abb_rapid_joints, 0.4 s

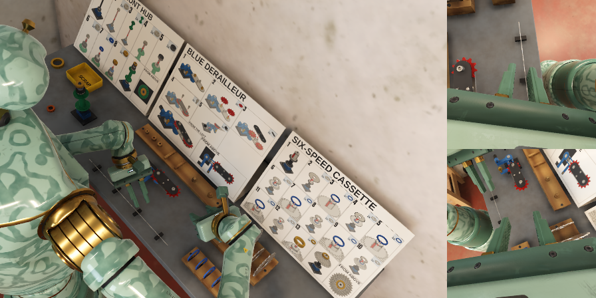R joints 21 71 -40 116 -94 57 -72, 367 -236 170, 15 69 -71, 98 -21 1, 38. L joints 9 1 -36 104 70 -106 145, 305 -64 76, -7 -60 -79, -94 30 -15, 21. Torso joints 456. Base. Camera -140 -610 1314, 49 34 -80, 71 -69 14
T_ROB_R: MoveAbsJ [20.9,70.9,-40.2,115.7,-94.2,57.2,-72.4], vmax, fine, tool0;
T_ROB_R: g_MoveTo 38.4;
T_ROB_L: MoveAbsJ [8.6,1.1,-36.0,104.3,69.5,-105.8,145.0], vmax, fine, tool0;
T_ROB_L: g_MoveTo 20.9;
Set_torso [456.0];
Set_base [0.0,0.0,0.0];

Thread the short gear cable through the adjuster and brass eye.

T_ROB_R: MoveAbsJ [21.0,70.7,-40.2,115.6,-94.3,57.3,-72.4], vmax, fine, tool0;
T_ROB_L: MoveAbsJ [1.0,-2.1,-32.4,105.0,62.6,-97.7,153.3], vmax, fine, tool0;
Set_base [-0.1,0.0,0.0];
